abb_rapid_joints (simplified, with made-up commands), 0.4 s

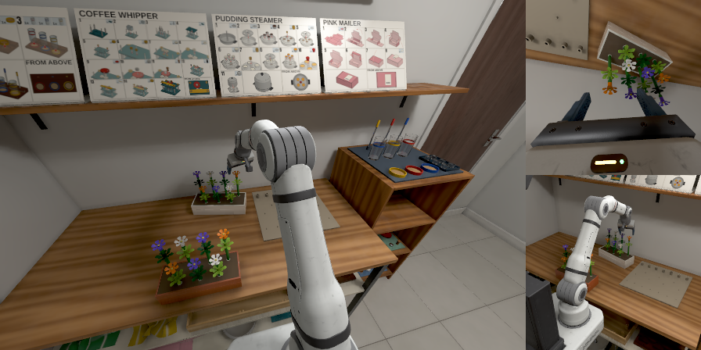R joints -6 31 82 9 37 -19, 757 94 300, 47 15 -87, -32 95 -1, 85. Torso joints 536. Base. Camera 10 131 765, 81 -18 -56, -21 -98 0
MoveAbsJ [-6.0,31.3,82.4,9.1,37.4,-18.6], v10, fine, tool0;
g_MoveTo 85.0;
Set_torso [535.6];
Set_base [0.0,0.0,0.0];

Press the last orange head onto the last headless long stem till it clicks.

MoveAbsJ [-5.9,21.6,97.4,10.4,32.4,-20.2], v200, fine, tool0;
g_MoveTo 110.0;
Set_base [0.2,0.0,0.0];
